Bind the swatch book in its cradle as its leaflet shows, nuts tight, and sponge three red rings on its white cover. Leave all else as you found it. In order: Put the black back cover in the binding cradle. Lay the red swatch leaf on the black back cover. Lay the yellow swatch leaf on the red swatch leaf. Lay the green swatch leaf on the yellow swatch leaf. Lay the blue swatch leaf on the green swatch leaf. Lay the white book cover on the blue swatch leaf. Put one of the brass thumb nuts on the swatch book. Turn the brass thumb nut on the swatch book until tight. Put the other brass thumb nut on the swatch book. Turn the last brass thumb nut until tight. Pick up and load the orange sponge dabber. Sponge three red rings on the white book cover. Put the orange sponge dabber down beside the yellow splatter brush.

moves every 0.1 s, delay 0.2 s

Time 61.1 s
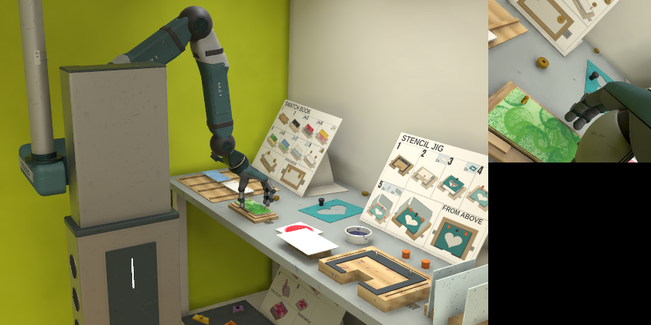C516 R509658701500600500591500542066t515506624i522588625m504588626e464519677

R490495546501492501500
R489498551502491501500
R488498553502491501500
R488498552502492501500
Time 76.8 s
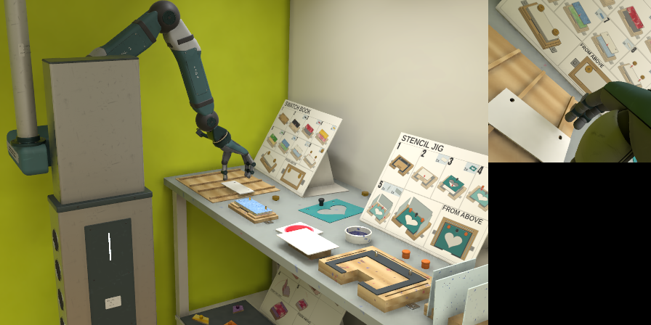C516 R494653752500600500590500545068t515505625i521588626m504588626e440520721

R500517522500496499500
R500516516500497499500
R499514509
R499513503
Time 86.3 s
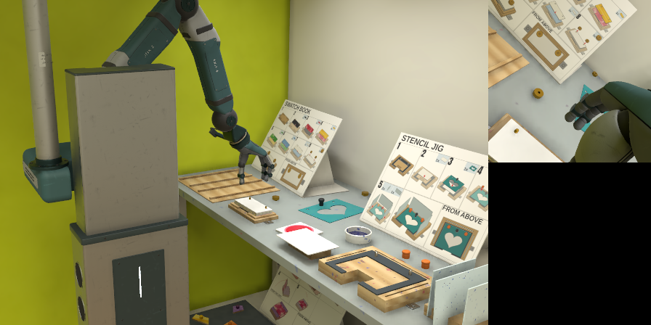C516 R508642706498600503586500551067t514506625i521588626m504588625e457508668

Rt505502500i500503499m501501500
Rt531519499i501518496m500510501
Rt553544486i503532490m500528500
Rt551567468i504543480m500550488
Rt520576454i504534480m501552478
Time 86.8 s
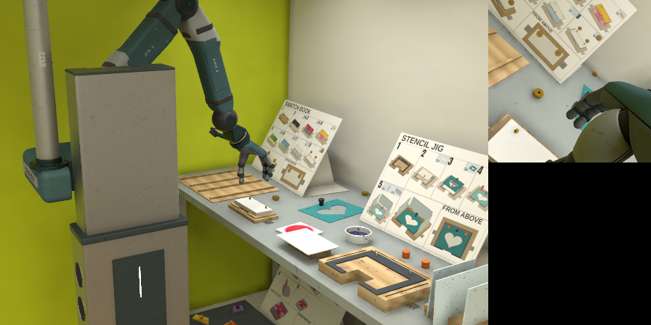C516 R508642706498600503586500551065t544521624i522605622m504599627e457508668

Rt490561459m501536478
Rt482536475i501508493
Rt489513491i501502498m500504496
Rt495498505i501493506m500481513
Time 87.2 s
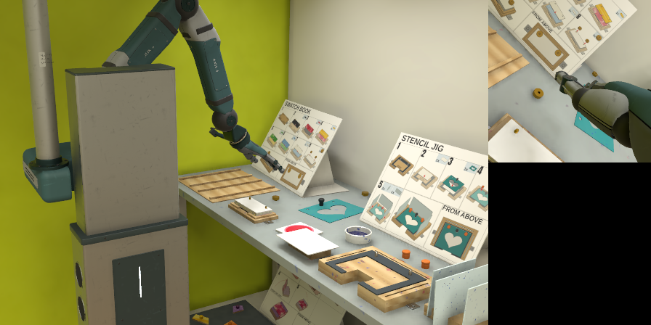C516 R508642706498600503586500551030t562600576i526638603m505651605e457508668

Rt493488514i502485512m500424519
Rt485482518i503480515m501393484
Rt477480516i502478513m501413448
Rt481487507
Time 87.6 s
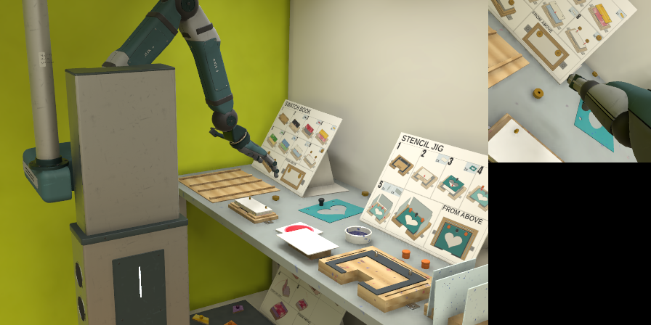C516 R508642706498600503586500551000t552592587i528626613m504580623e457508668

Rt488493503i500491504
Rt496498500
Rt500498500m500501494
Rt500498500 B497500500
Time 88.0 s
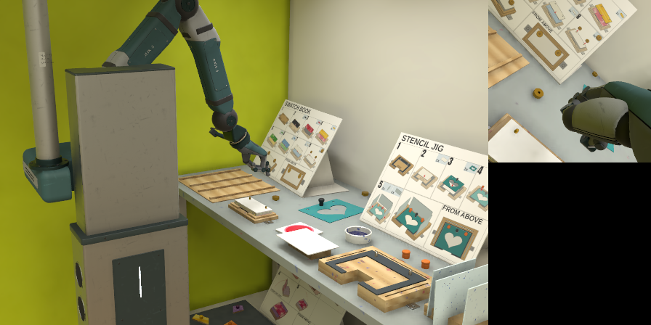C516 R508642706498600503586500551000t533580595i529610621m506539569e457508668

B489500500
B477500500
B466500500
B456500500
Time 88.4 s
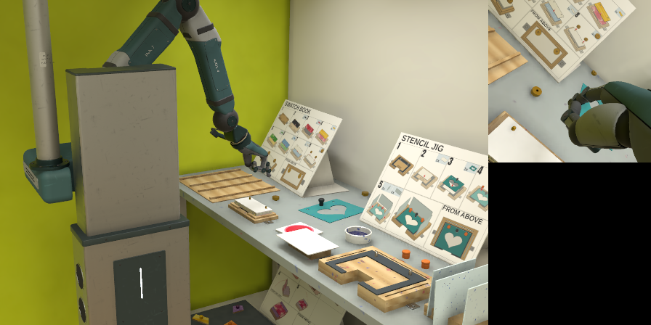C516 R510642702499600503586500551000t533578595i529610621m506540564e460508663

B447500500
B441500500
B437500499
B435500499
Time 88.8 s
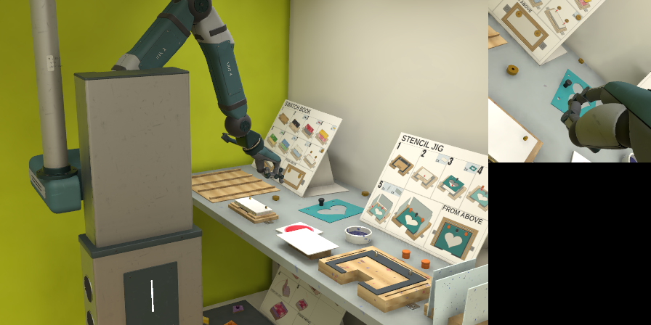C516 R521642682498600503586500551000t533578595i529610621m506540564e470508644

B436500500
B440500500
B445500500
B452500500
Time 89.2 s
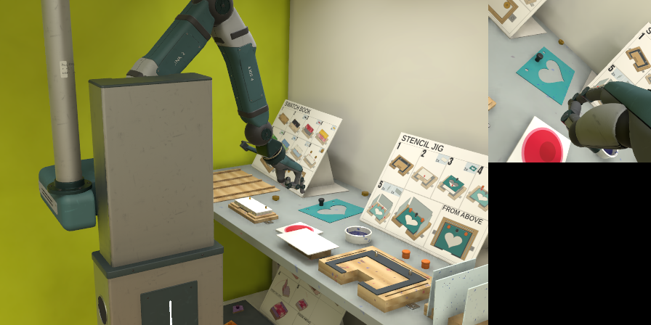C516 R535642657498600503586500551000t533578595i529610621m506540564e484508620

B462500500
B472500500
B484500500
B495500498
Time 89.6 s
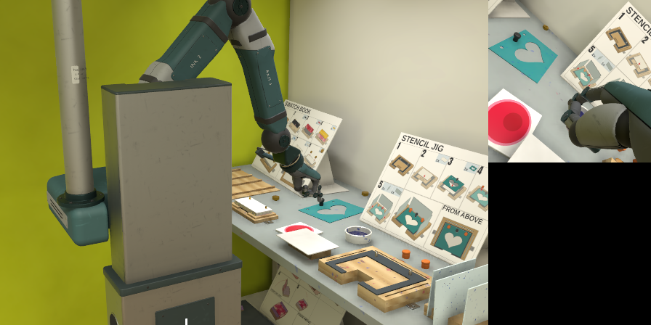C516 R543642642498600503586500551000t533578595i529610621m506540564e492508605

B503500492
B508500481
B512500469
R501500500 B516499458
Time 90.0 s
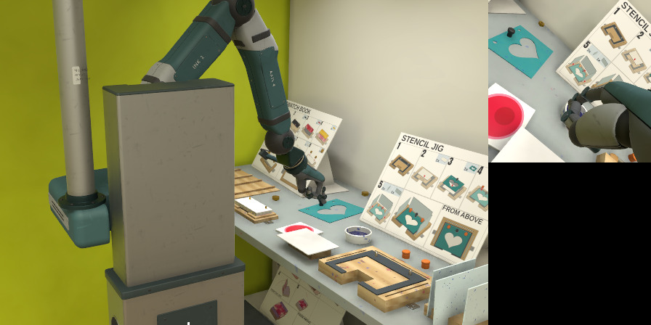C516 R545642640499600503587500548000t533578595i529610621m506540564e494508603

B519499448
R500500500 B522499441
B525499435
B527498429
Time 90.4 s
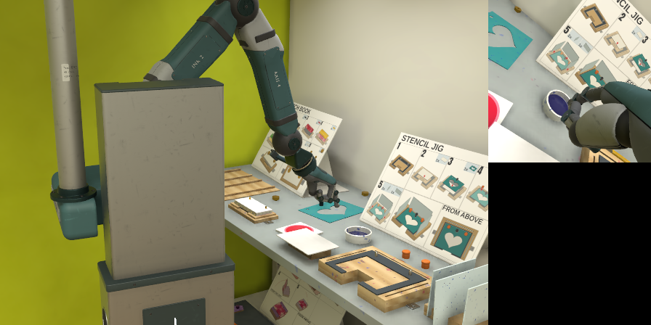C516 R553642632499600503594500535000t533578595i529610621m506540564e496508604

R500500500 B528498424
B529498424
B529498424
B529498424
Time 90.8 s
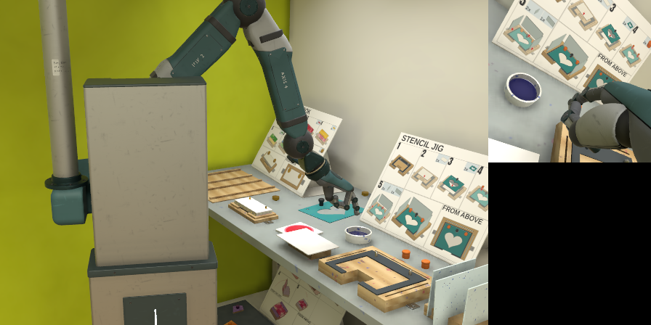C516 R562642619500600503599500513000t533578595i529610621m506540564e501508604

B527498427
B525498432
B523498439
B520499447
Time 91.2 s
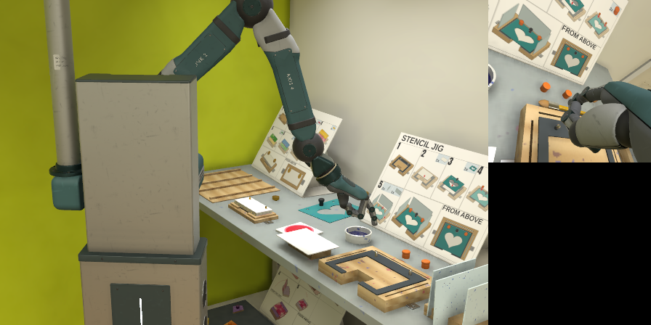C516 R568642604500600503599500490000t533578595i529610621m506540564e505508603

R500500500 B517499456
B513499466
R500500500 B509499476
B505499488
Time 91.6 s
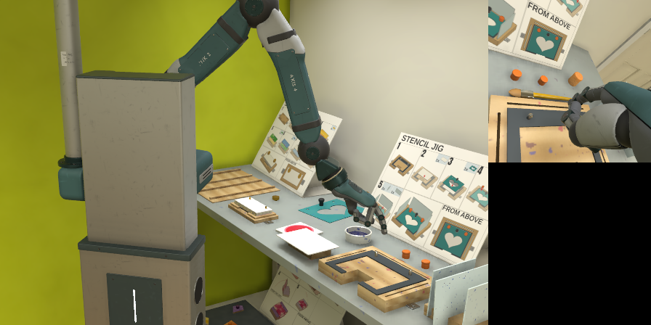C516 R570642594501600503597500476000t533578595i529610621m506540564e507508603

R500500500
hold
hold
hold
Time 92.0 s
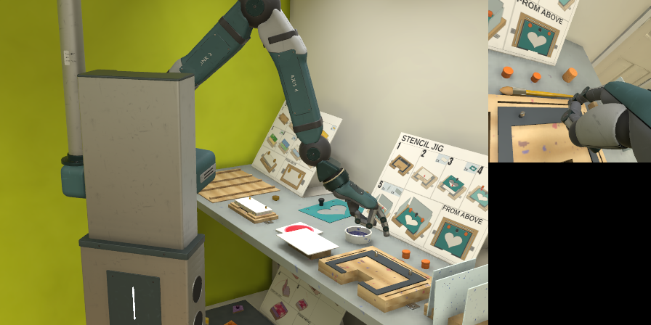C516 R570642593501600503597500474000t533578595i529610621m506540564e508508603

R499500513500497500500 B500500500
R498501527500493500500
R497501539499490500500
R496501548500488500500
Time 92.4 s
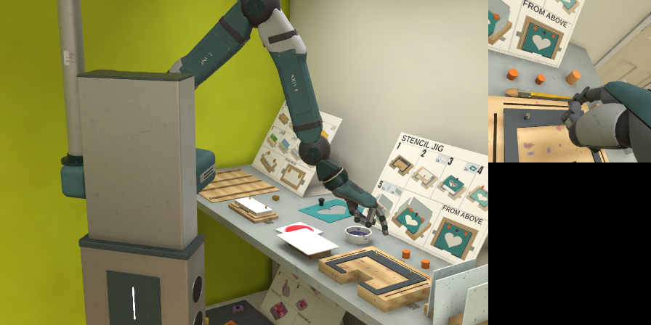C516 R570642599501600503598500479000t533578595i529610621m506540564e508508605

R496501552500487500500
R495502554500486500500
R495502555500486500500
R496501555500486500500
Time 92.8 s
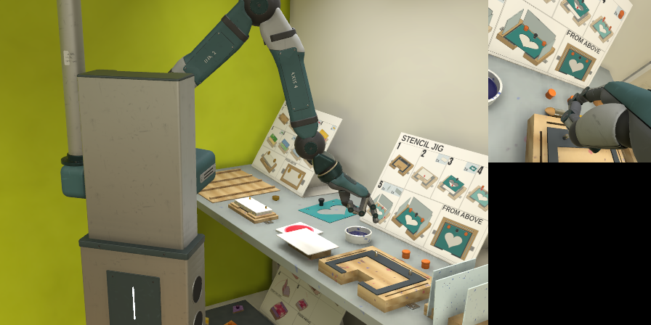C516 R569643620500600502600500498000t533578595i529610621m506540564e509507615

R496501555500487500500
R495502555500487500500
R495502555500487500500
R495501556500487500500
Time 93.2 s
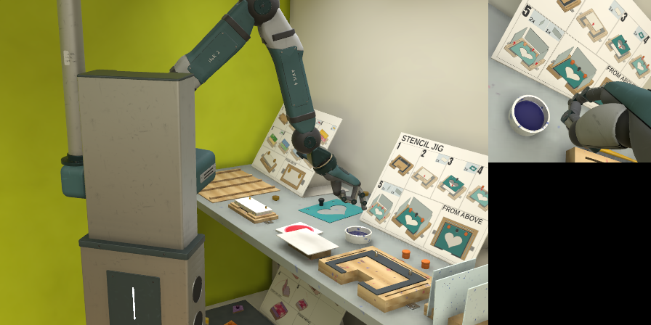C516 R567643642500600501598500519000t533578595i529610621m506540564e508508626

R495501556500487500500
R496501555500488500500
R498502555500488500500
R501503554501489499500
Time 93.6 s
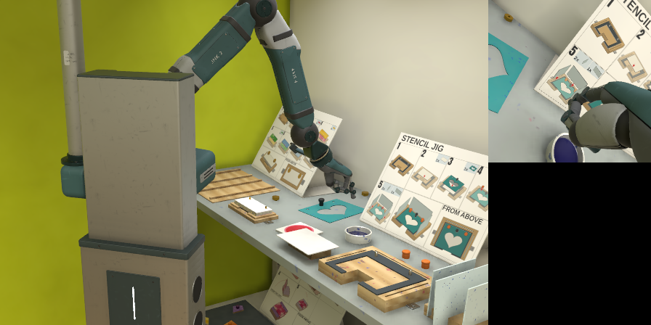C516 R566644665500600500593500537000t533578595i529610621m506540564e508511638

R505505553501491498500
R510507552501492498500
R515508550502493498500
R519509548502494497500
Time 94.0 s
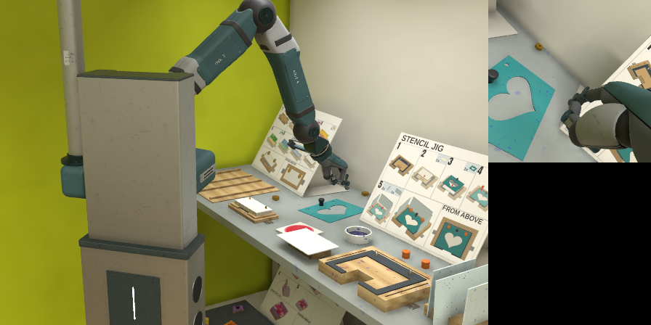C516 R569646688501600500586499551000t533578595i529610621m506540564e509517648

R523510546502495497500
R526511544503497497500
R527511543503497497500
R527512542503497496500
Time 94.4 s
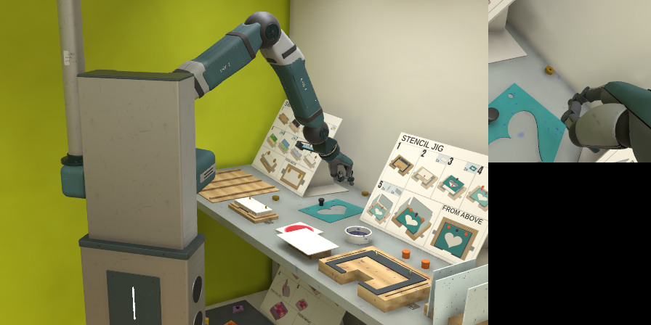C516 R579651708505600503582494557000t533578595i529610621m506540564e513528657

R527512541503497496500
R526511539503498497500
R522508532503498497500
R515506523
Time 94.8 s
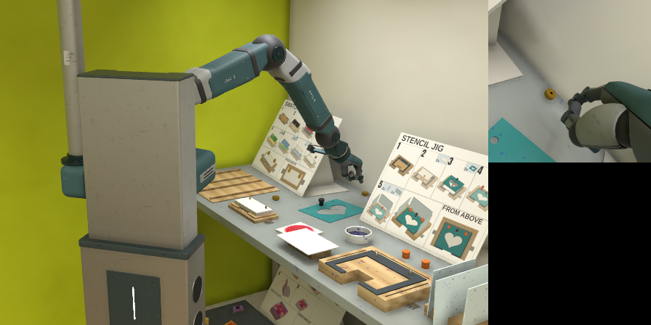C516 R591656726509599506579489561000t533578595i529610621m506540564e516544664

R508503512
R503501503501500499500
hold
hold
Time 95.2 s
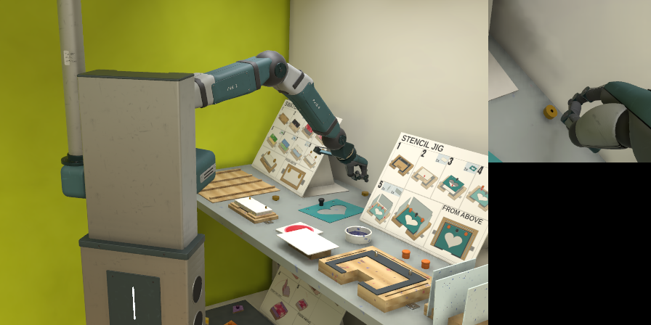C516 R595657732510599508578487561000t533578595i529610621m506540564e517551666

hold
hold
R503504508
R506508516499499501500
R506512518498498502500
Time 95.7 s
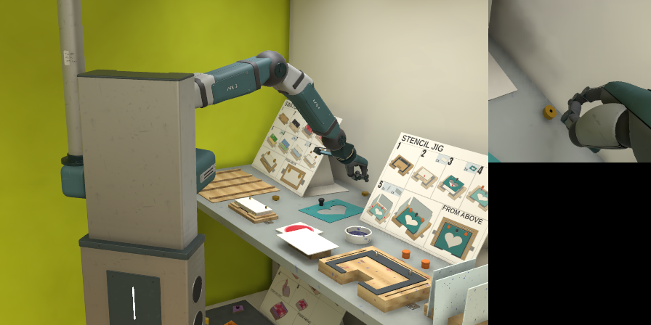C516 R596658734511599509578486561000t533578595i529610621m506540564e517553667

R506513517
R503514511
R501515505500500500500
R500514501
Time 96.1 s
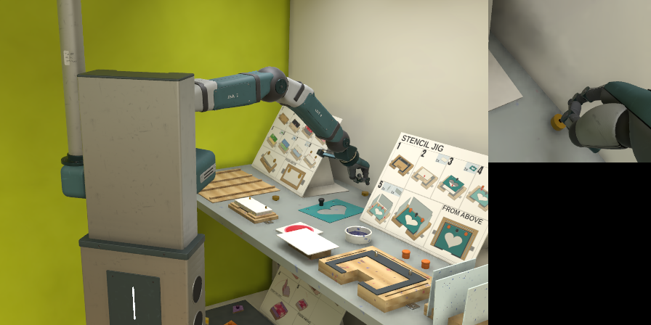C516 R598664740508599507577489563000t533578595i529610621m506540564e518565669

R499513499
R498508495
R496504491
R495501489500501500500
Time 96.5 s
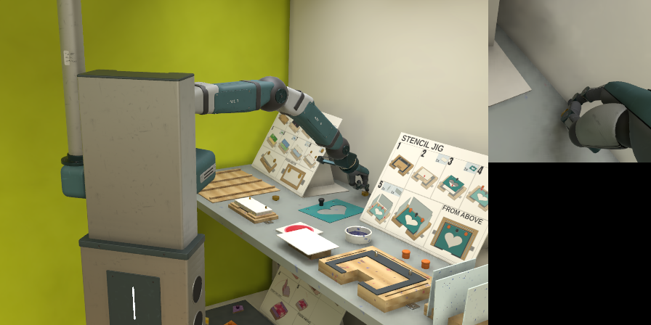C516 R598669739508599507577489563000t533578595i529610621m506540564e518569669

R495500488
R495500488500501500500
R495499488500501500500
R495500488500501500500
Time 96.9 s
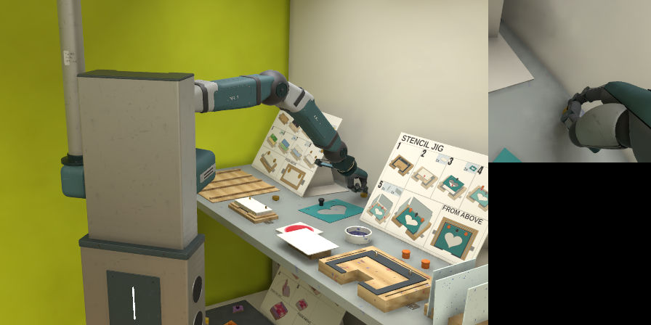C516 R595669735509599507578489562000t533578595i529610621m506540564e518563668

R496499488500501500500
R497498490
R498495493
R499489497
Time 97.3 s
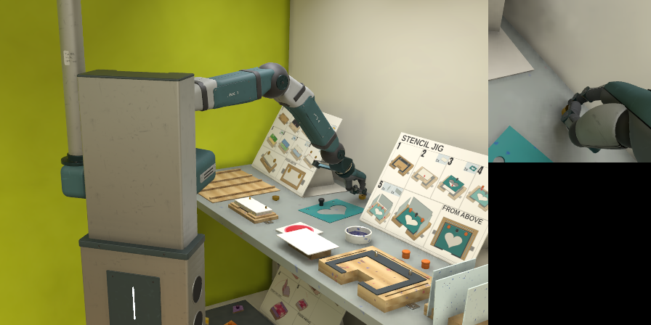C516 R594669730509599507578489561000t533578595i529610621m506540564e519558667

R500481501500500501500
R502474501498500503500
R504471501496500505500
R504473500496501506500
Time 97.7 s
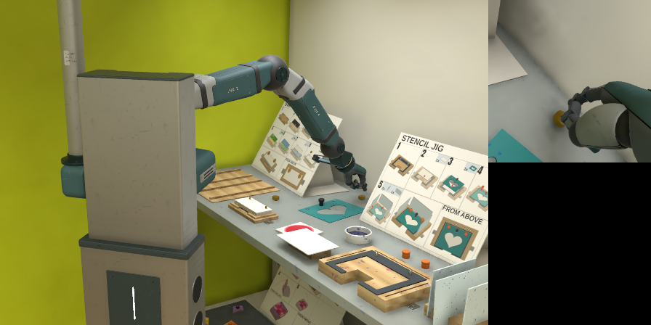C516 R594661729507600506579491561000t533578595i529610621m506540564e518552666

R504477500496501505500
R503487500497500503500
R501495500
hold
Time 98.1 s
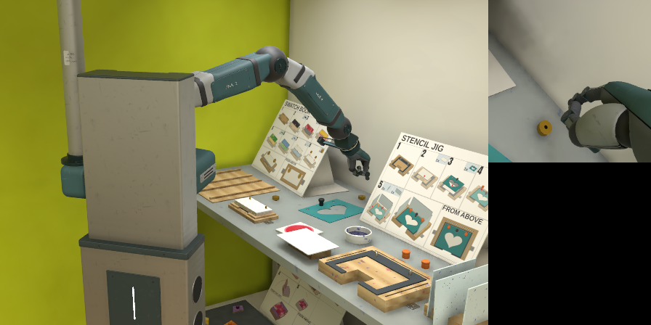C516 R595652729500600500579499561000t533578595i529610621m506540564e517548665

hold
hold
Rt500494508i498499501
Rt497473523i493498502m500501503
Rt490439531i490497502m500502507
